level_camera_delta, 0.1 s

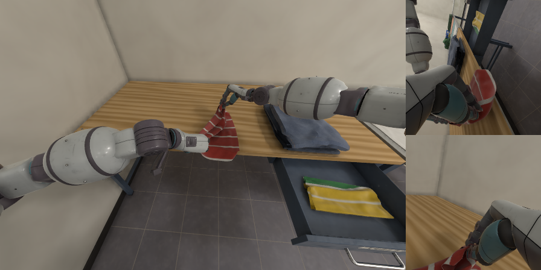R 122 432 703, -48 84 25, -29 -43 86, 0, tips 20 44 154, 31 61 154, 6 63 155. L -26 446 388, -1 74 67, -100 0 -1, 0, tips 19 -52 154, 29 -65 155, 5 -64 155. Base. Head 5 45. Camera 1328, 0 71 71, 100 0 0

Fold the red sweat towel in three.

R500500500t505534486i497480491m501488494 L500500500t506468486i499522490m501510494 B500500500
